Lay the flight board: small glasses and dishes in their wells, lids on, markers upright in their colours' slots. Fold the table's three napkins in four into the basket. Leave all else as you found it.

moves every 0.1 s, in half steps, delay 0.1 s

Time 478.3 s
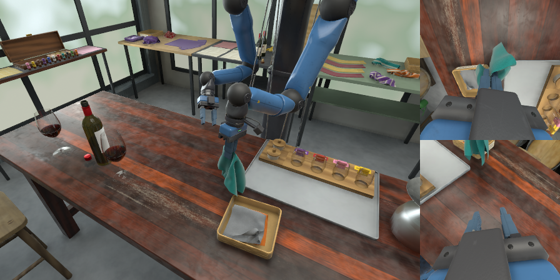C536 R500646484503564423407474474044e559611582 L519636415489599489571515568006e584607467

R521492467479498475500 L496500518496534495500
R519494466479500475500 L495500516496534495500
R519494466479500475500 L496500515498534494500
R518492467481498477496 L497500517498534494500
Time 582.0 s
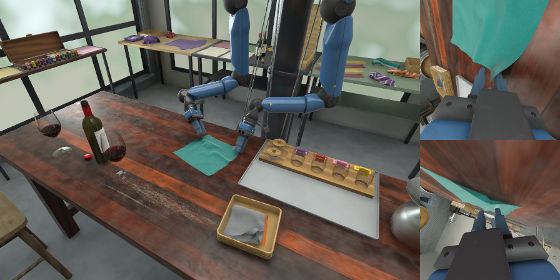C536 R491670500541558429552549570024e543617561 L535674469463579451547561564024e635616492

R489484516500500500503 L511484514500500500503
R489478513507502502500 L511480514503502498500
R490476510514504505507 L508476514507502492508
R492472506520508507500 L504466509512500489500
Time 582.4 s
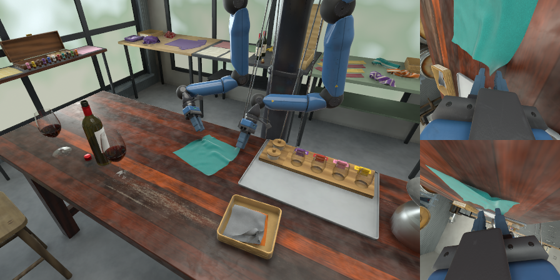C536 R489666504540559430552548571024e543617560 L537670472463580452547560564024e638616491

R493468500526510508510 L499458506515502487506
R495470496527510510500 L493460500518504484500
R494474495527510510500 L485464496521504482500
R491480492526512511500 L476474491521504482500
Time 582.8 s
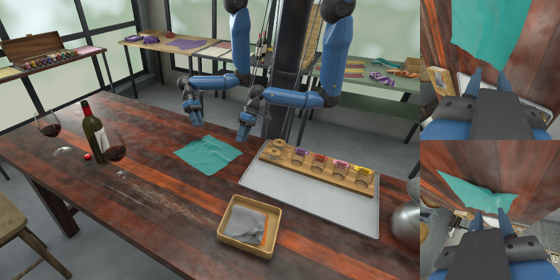C536 R487659504531574440554538575035e546617562 L537662473471588462554548569038e633617493

R492488489526512511500 L469484485520506483500
R493494490527510510500 L466494481520506483500
R493496490527510510503 L465500479518506484500
R494500489526510508500 L463502477518506484500
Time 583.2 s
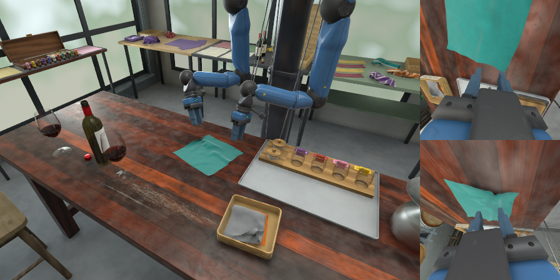C536 R486656502520587455558527577035e545617564 L530658470482596478562529573038e619618494

R494502489528510507500 L463502477518504484500
R493504488529510509500 L462502478517504485500
R492506486529510509500 L463500480517506485500
R493506488529512509500 L470500483513504488500
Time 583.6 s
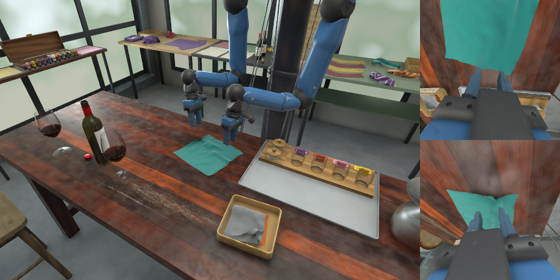C536 R484657500511596473563515577038e539617564 L522659465493599492568511573038e602617489

R495506486527512510500 L479500485510502490500
R495504486527510510500 L490498493506502495500
R496502488523508508500
R498500494514504505500
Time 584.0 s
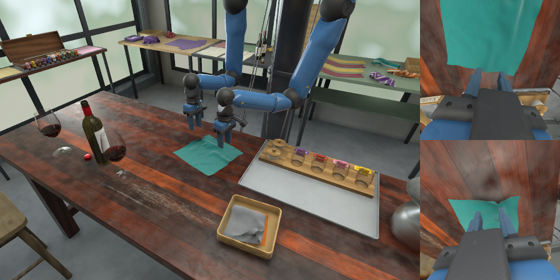C536 R483658496502600494568503573038e532618559 L517659462500600500570500572038e592614485

hold
R500500500500500500500
hold
L500502500
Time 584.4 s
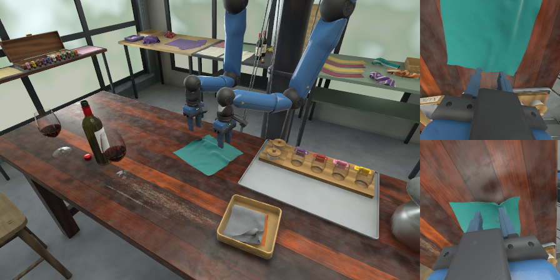C536 R482658496500600500570500572038e531618557 L517659462500600500570500572038e593614485

R502510496 L498510497
R504520492500502500500 L495520496500502500500
R507532490500504500500 L492532493500504500500
R508538484500504500500 L491540492500504500500
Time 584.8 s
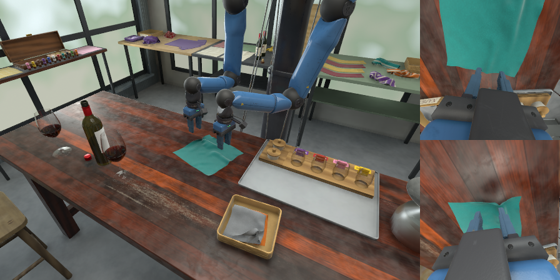C536 R483661495500600500570500571038e531618557 L517661462500600500570500571038e592614485

R508542484 L488542491500504500500
R508542484500504500500 L490540493
R506536488 L492536493498502501500
R504528492 L496528495
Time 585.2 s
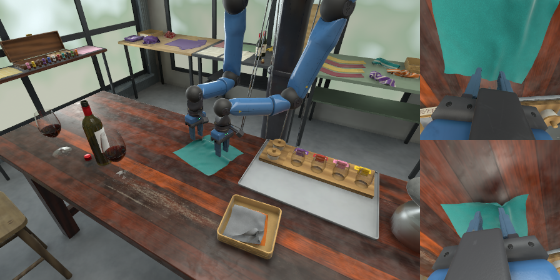C536 R484670491500600501572500569038e530618556 L514670460500600501572499569038e590613484

R502522496 L499520498500502500500
R502516496 L499516498
R500514497 L499514498
R500514500 L500514500
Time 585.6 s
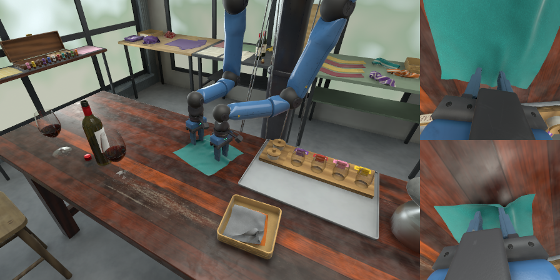C536 R485675490500600501573500569038e530618556 L514676459500600500573500568038e590613484

R500514500 L498514501
R501514502 L500512500
R500508500 L500508500
hold
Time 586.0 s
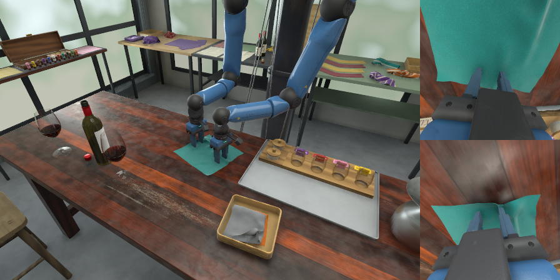C536 R485679490500600501573500569038e530618556 L514679459500600500573500568038e589613484

hold
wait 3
R501502502 L500502500
hold
R500502500 L500504500
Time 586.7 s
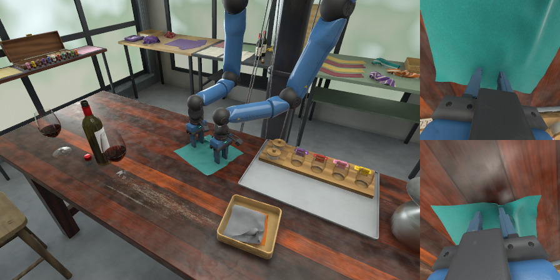C536 R485679490500600500573500569038e530618556 L514679459500600500573500568038e589613484

R499504498
R500502500500502500497
R500504500500502500492 L500504500500500500493
hold
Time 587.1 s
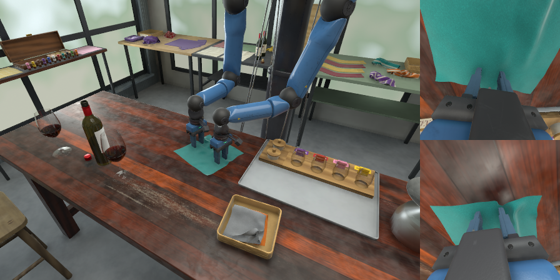C536 R485679490500600501573500568038e530618556 L514679459500600500573500568038e589613484

hold
hold
hold
hold
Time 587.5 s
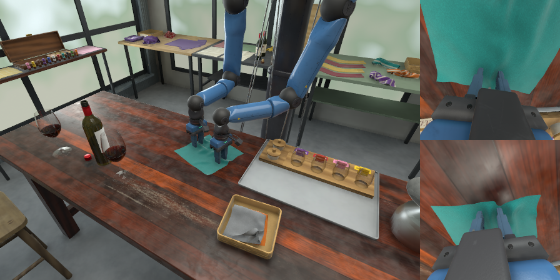C536 R485679490500600501573500568031e530618556 L514679459500600500573500568031e589613484

R499502498499500498492 L500504500500500500492
hold
R499504498
R500504500498498501500
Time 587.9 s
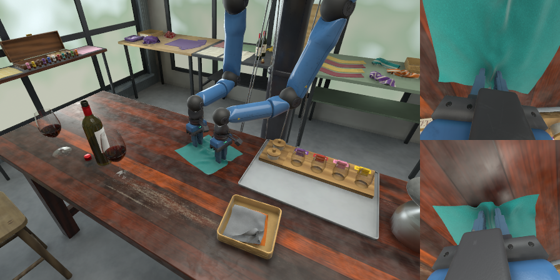C536 R485679490500600501573499568023e530618555 L514679459500600500573500568023e589613484

R500504500498498501493 L500504500500500500493
R500502500
hold
R499504498 L500506500
R499504498500500500493 L500504500500500500493
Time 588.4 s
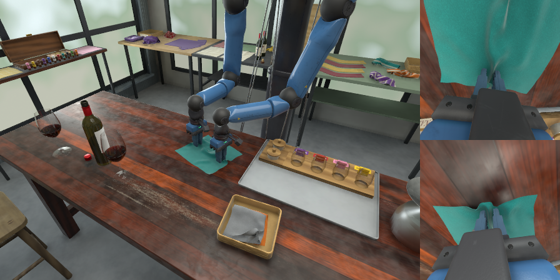C536 R485679490500600500573500569017e530618556 L514679459500600500573500568017e589613484

hold
hold
R499502498
R500502500500500500495 L502506499502500499495
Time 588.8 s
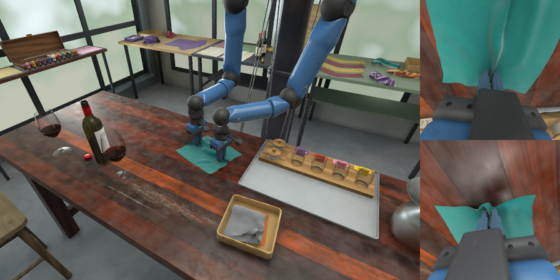C536 R485679490500600500573500569010e530618556 L514679459500600500573500568010e589613484

R500504500500500500495 L502504499502500499495
L500504500500500500500
hold
hold
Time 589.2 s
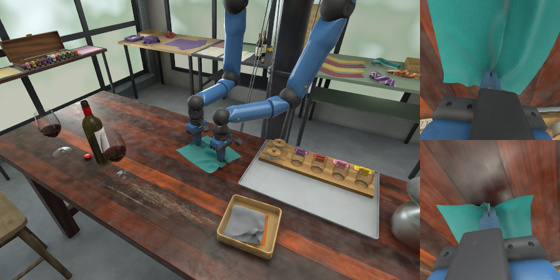C536 R485679490500600501573500569002e530618556 L514679459500600500573500568002e589613484

hold
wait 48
R499492498 L502494499
R499480498498500501500 L502484499
R498470497 L500474497498498501500
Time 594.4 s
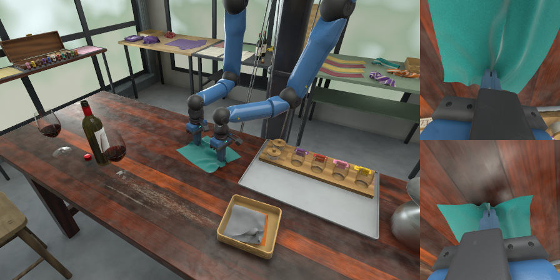C536 R485678490500600500573500569002e530618556 L514678459500600500573500568002e589613484

R500466497498498501500 L500468497
R499464496 L500466497498498501500
R499466496498498501500 L500468497
R497466492 L499470496498498501500
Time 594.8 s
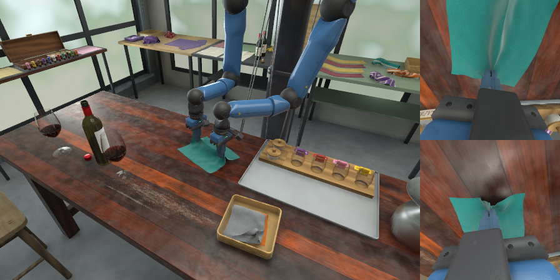C536 R485670489499600499572502569002e530618556 L514671458499600499572502569002e590613484

R496468491498498501500 L498470494
R494468489 L498470491498500501500
R495466486497498502500 L497468490498498501500
R492462479495498504500 L497464485497498502500
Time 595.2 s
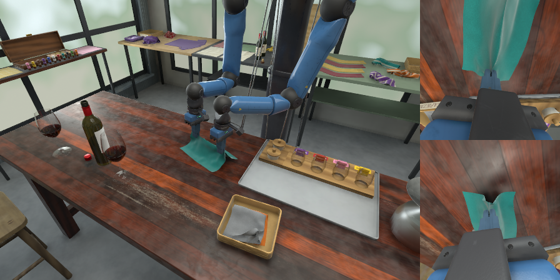C536 R484663487498600497571503570002e529618554 L513665457498600498571503570002e590613484

R490460473495496504500 L495460479495498504500
R489460468495496504500 L493460473495496504500
R487462465495496504500 L490462470495496504500
R484464462495498504500 L489464468494496505500
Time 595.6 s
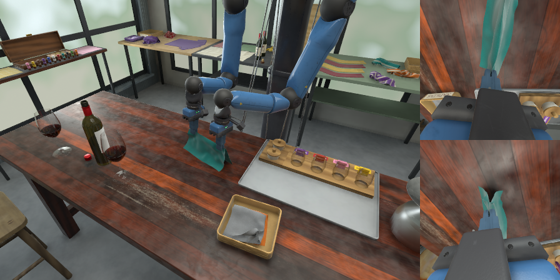C536 R482654480495600493569508572002e526618550 L512656452495600494570507572002e589612483

R484466462495498504500 L489466466494496505500
R485472459495496504500 L488468464495496504500
R482476456495496504500 L486472461495496504500
R480482450498496504500 L487480455497496502500
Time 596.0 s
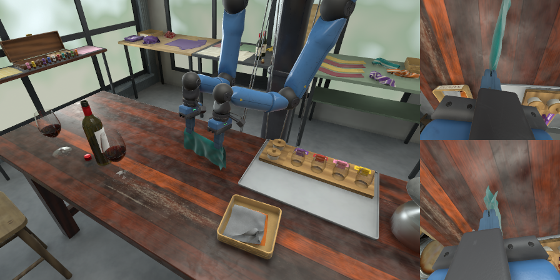C536 R478648471492599490567513573002e522616543 L509649444492599490567512573002e586611480

R480488445500494503500 L483484450500496503500
R478494444500494500500 L482490449501496502500
R477496445500496500500 L481494447500496500500
R477498445500496500500 L481498447500494500500
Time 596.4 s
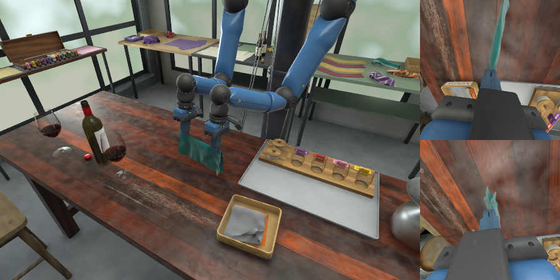C536 R473645459492599489564514576002e517613533 L506646433491599490565513575002e581608475

R478498444500496500500 L482498449
R478496444498496501500 L482498446498496501500
R480496445498496501500 L482498446498494501500
R480498445500494500500 L482498449501494502500
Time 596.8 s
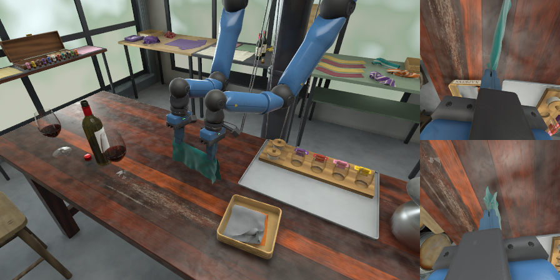C536 R469645447492599489562514577002e511608522 L502646421492599489562514578002e575603468

R478498447 L483496450501496502500
R481498457498496501500 L486498458498496501500
R487498469 L489498471
R494498485 L495498486
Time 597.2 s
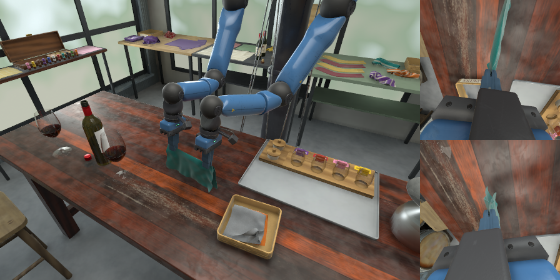C536 R464645436492599489559514580002e507602513 L498646411492599489559514580002e570597462

hold
R501498502 L501498502
hold
hold
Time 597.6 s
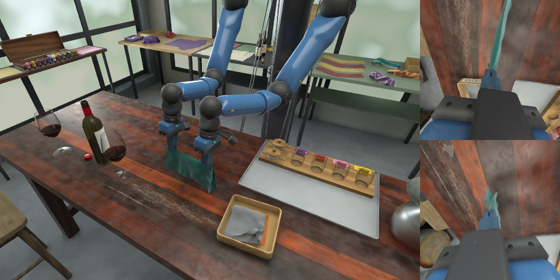C536 R464645435492599489559514580002e506601511 L498645410491599489559514580002e569596460

hold
hold
hold
hold
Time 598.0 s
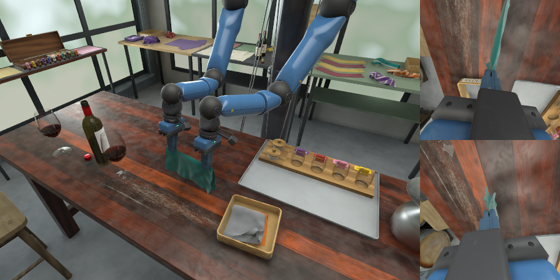C536 R464645435492599489559514580002e506601511 L498645410491599489559514580002e569596461

hold
hold
hold
hold
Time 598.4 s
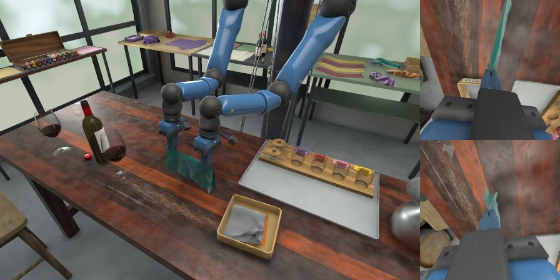C536 R464645435492599489559514580002e506601511 L498645410491599489559514580002e569596461

hold
hold
R500498500501500502500
hold
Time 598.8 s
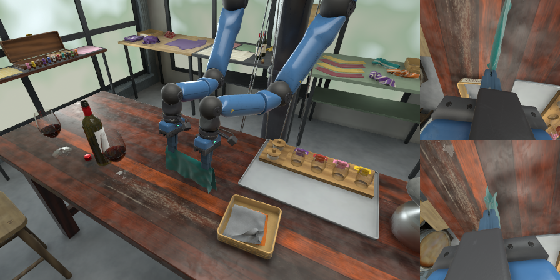C536 R464645435492599489559514580002e506601511 L498645410491599489559514580002e569596461

hold
hold
hold
R504510505497500502500 L504508505497500502500
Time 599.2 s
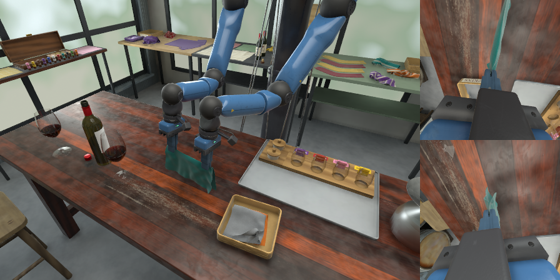C536 R464645435491599489559514580002e506601511 L498645410491599489559514580002e569596461

R507520510494500505500 L506518508494500505500
R511524514492500506500 L511524514492500506500
R515522517490500507500 L514522519490500507500
R518522521490500507500 L517522523490500507500
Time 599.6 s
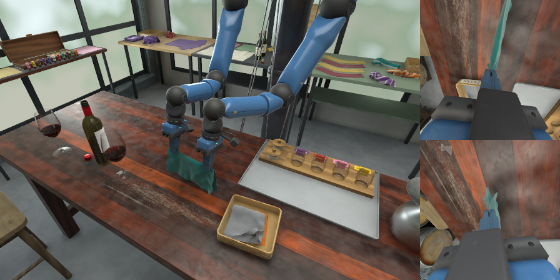C536 R465649437488598484558520579002e509604515 L499649412488598484558520579002e572600464

R519520526490500507500 L519520523490500507500
R519518526490500507500 L519518526492500509500
R519518526490500507500 L519518526492500509500
R519518526490500507500 L521518525490500507500
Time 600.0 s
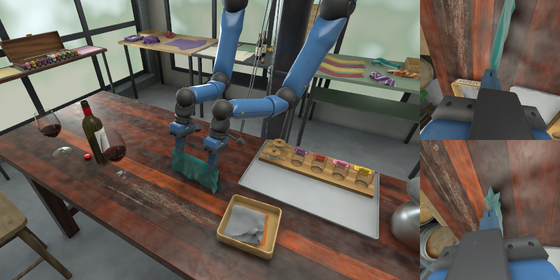C536 R470653443482596477557529577002e515610525 L503654417482596477557529577002e581607471

R519520526490500507500 L519520526490500507500
R518520524490500507500 L519520526490500507500
R518520524490500507500 L519520526492500506500
R519518526492500506500 L518518524492500506500
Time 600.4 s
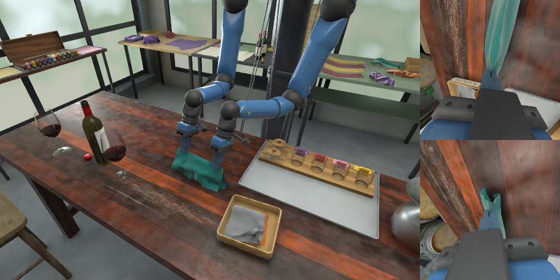C536 R474658448477593470555538575002e521615536 L508658423477593470555538575002e590612478

R519520526492500506500 L518520524490500507500
R518520524490500507500 L519520523490500507500
R519520523490500507500 L518520524490500507500
R518520521490500507500 L517520523490500507500
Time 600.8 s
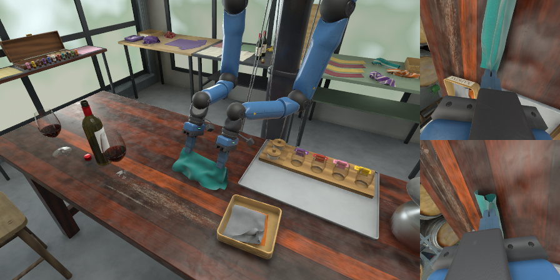C536 R478662454473589464553545572002e526617546 L512662428472589464553545572002e598615484

R515520521490500507500 L517520523490500507500
R515520521490500507500 L515520521490500507500
R515520521490500507500 L514520519490500507500
R515520521490500507500 L514520519490500507500
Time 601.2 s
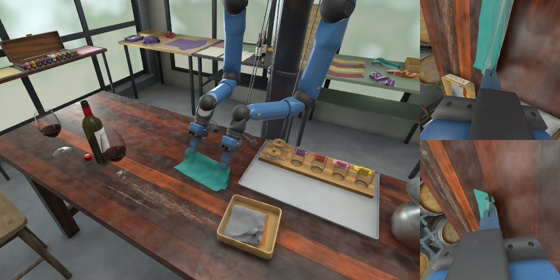C536 R481667458468585457550553568002e531618556 L515667433468585457550553568002e607617489

R515520521490500507500 L515518521490500507500
R514518519490500507500 L515518521492500509500
R513516518492500506500 L515518517493500508500
R513514515494500505500 L513516515494500505500
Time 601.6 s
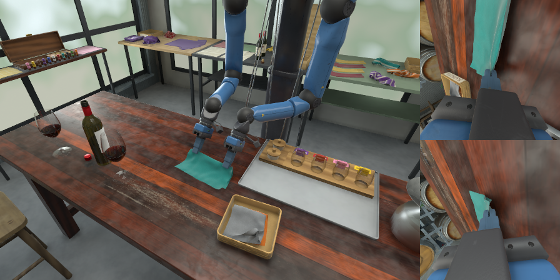C536 R484671463464580452547561564002e534618565 L518671437463579452547561564002e614618492

R511514514494500505500 L511512514495500504500
R511512514495500504500 L509512513495500504500
R511512514495500504500 L509512513495500504500
R509510513495500504500 L509510513495500504500
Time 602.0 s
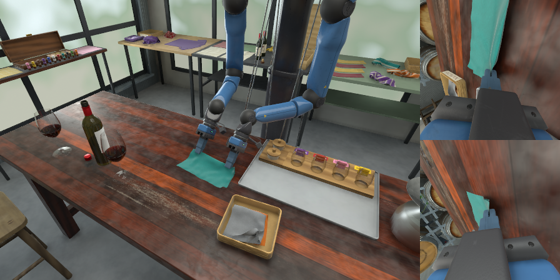C536 R487674466461576448545565561002e536617570 L521674440461576448545565562002e619618494

R508510511497500502500 L509510513497500502500
R505506506
L501502502
hold
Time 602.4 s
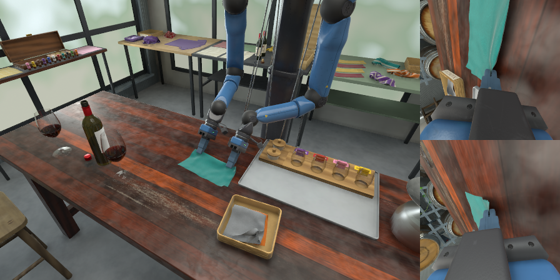C536 R488676468460575447544567560002e537616573 L522676443460575447544567560002e622618494

R500500500
hold
R500498500498500501507 L500498500500500500507
R499496498 L499496498
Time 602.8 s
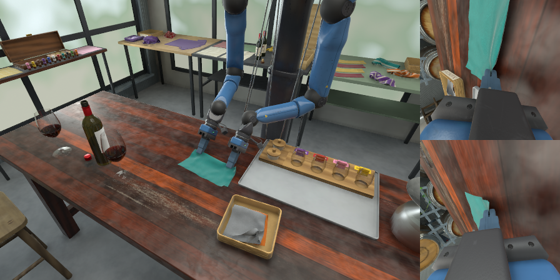C536 R488676468460575447544567560002e537616574 L522676443460575447544566560002e622618494

R498496497501500502514 L496494495498500501514
R495494494 L495494494
R495494494500500500515 L495494494500500500517
R495494494 L496494495
